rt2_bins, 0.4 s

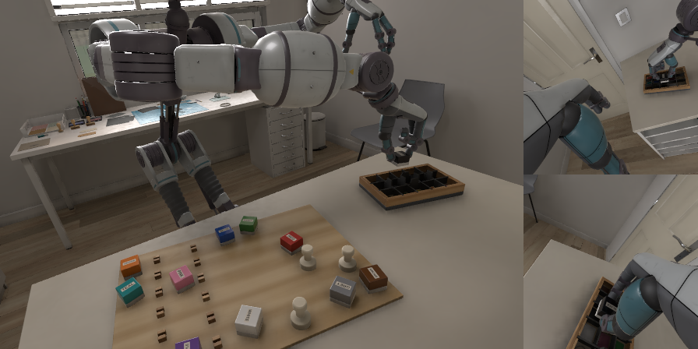R 810 178 96, 1 2 -100, 53 85 3, 16, tips 22 33 153, 23 83 155, 9 55 81. L 564 424 323, 0 0 -100, -100 0 0, 119, tips 22 14 152, 30 -130 154, 6 -130 154. Camera 1090 -558 425, -67 59 -44, 70 71 -10

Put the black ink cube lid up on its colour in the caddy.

0 129 132 121 128 128 127 254 128 128 128 128 128 128 128 128 128 128 128 128 128 128 128 0 128 128 128 128 128 128 128 128 128
